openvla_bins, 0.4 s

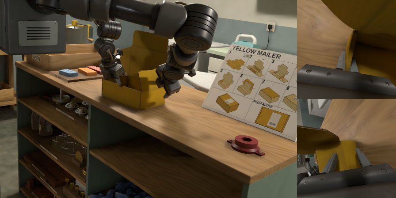R 57 -41 1441, -18 34 92, 43 87 -24, 57. L -137 -51 1626, 22 79 57, 73 26 -64, 9. Base. Camera 454, 8 -95 -29

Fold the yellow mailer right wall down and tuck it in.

110 122 146 109 133 108 133 128 128 128 128 128 128 0 128 128 128
